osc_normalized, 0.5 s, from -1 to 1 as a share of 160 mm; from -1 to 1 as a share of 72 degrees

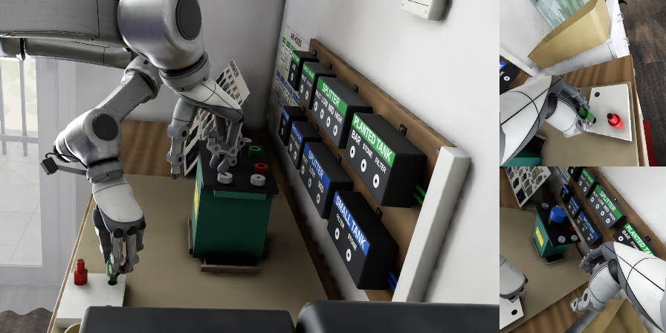R 572 -268 316, -7 -6 -100, 82 57 -9, 66, tips 12 10 134, 26 91 135, 7 92 135, -11 43 71. L 448 -185 75, 0 0 -100, -58 82 0, 15, tips 16 -35 134, 26 -66 136, 7 -67 135, -11 -43 67. Base. Camera 516 -941 623, 18 90 -40, 98 -13 14

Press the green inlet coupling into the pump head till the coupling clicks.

[0.000, 0.000, 0.000, 0.000, 0.000, 0.000, -0.27, 0.000, 0.000, 0.000, 0.000, 0.000, 0.000, 0.000, 0.000, 0.000, 0.000, 0.000, 0.000, -0.002, 0.000, 0.462, 0.000, 0.000, 0.000, 0.99, 0.001, -0.018, -0.007, -0.003, 0.008, -0.001, -0.004, 0.008, 0.001, 0.000, -0.009, -0.030, 0.000, 0.000, 0.000]
